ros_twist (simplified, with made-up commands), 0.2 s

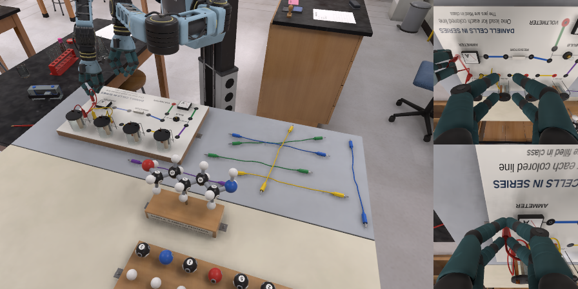R 503 -61 930, 21 15 -97, -60 80 -1, 0, tips 19 -4 131, 19 6 132, -19 8 132, -19 -8 132. L 389 67 1046, 25 19 -95, -60 80 0, 19, tips 19 18 131, 19 -18 131, -19 -18 131, -19 18 131. Base. Camera 652 1034 1585, -42 -57 -70, -81 58 2

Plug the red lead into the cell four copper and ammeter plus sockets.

right_twist: {linear: {x: -0.004, y: 0.003, z: -0.040}, angular: {x: 0.00, y: 0.00, z: 0.00}}
right_gripper: {position: 0.000}
right_thumb: {thumb_x: 0.000, thumb_y: 0.000, thumb_z: 0.000}
right_index: {index_x: 0.000, index_y: 0.000, index_z: 0.000}
right_middle: {middle_x: 0.000, middle_y: 0.000, middle_z: 0.000}
right_ring: {ring_x: 0.000, ring_y: 0.000, ring_z: 0.000}
left_twist: {linear: {x: 0.000, y: 0.000, z: 0.000}, angular: {x: 0.00, y: 0.00, z: 0.00}}
left_gripper: {position: 0.020}
left_thumb: {thumb_x: 0.000, thumb_y: 0.000, thumb_z: 0.000}
left_index: {index_x: 0.000, index_y: 0.000, index_z: 0.000}
left_middle: {middle_x: 0.000, middle_y: 0.000, middle_z: 0.000}
left_ring: {ring_x: 0.000, ring_y: 0.000, ring_z: 0.000}
cmd_vel: {linear: {x: 0.000, y: 0.000}, angular: {z: 0.00}}
